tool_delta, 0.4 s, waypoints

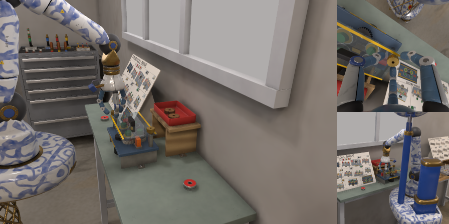R -197 372 931, 1 100 1, -38 -1 92, 40, tips 0 -28 146, 24 14 146, -24 14 146. Base. Camera 502, 1 37 93, 100 -2 0

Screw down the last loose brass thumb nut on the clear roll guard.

R499500500500500391492t500505500i497498500m503497500
